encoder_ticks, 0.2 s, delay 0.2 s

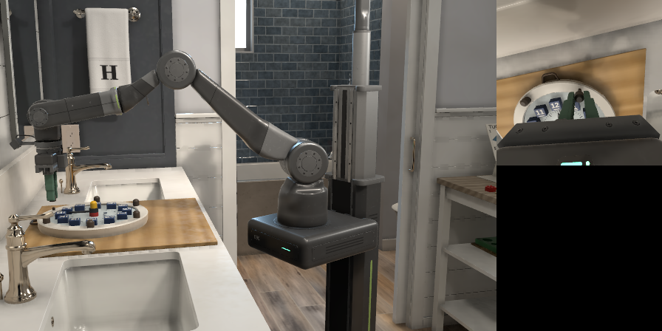R joints 26 61 40 0 80 5, 656 -368 983, 0 0 -100, -52 -86 0, 17. Torso joints 488. Base. Camera 1070 1091 1315, -59 -79 -17, -80 60 0
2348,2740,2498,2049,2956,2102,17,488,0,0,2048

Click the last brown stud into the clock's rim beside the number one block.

2349,2749,2513,2049,2931,2101,0,488,0,0,2048
